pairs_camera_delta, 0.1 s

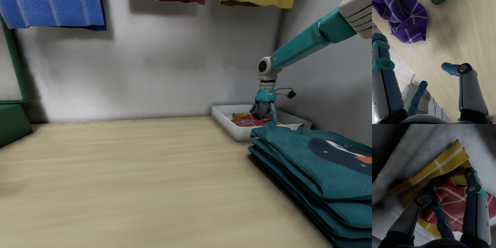R 345 -32 604, 7 92 39, -99 12 -10, 0, tips 0 -8 126, 75 0 122, 0 3 127, -84 0 118. L -418 14 131, 0 92 38, -42 -35 84, 44, tips 0 29 123, 96 0 108, 0 -28 123, -96 0 108. Base. Head -25 22. Camera 1033, 0 -93 -38

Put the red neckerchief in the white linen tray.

R: position x=+0 y=-2 z=-1 thumb thumb_x=+0 thumb_y=+35 thumb_z=-28 index index_x=+1 index_y=+0 index_z=+0 middle middle_x=+0 middle_y=-46 middle_z=-43 ring ring_x=-1 ring_y=+0 ring_z=+0 | L: position x=+0 y=+0 z=+0 grip=+1 index index_x=+0 index_y=+0 index_z=+0 middle middle_x=+0 middle_y=+0 middle_z=+0 ring ring_x=+0 ring_y=+0 ring_z=+0 | head pan=+0.1 tilt=+0.0
